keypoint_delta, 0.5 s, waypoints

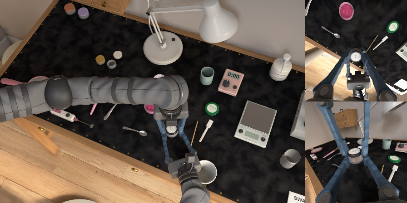R -7 1042 424, -28 14 95, 96 0 28, 36. L -6 1004 421, 0 100 0, 100 0 3, 41. Camera 1140, -6 89 46, 100 7 0

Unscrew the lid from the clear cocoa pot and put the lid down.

R476500496553501520539501498 L500500499457500546545500452
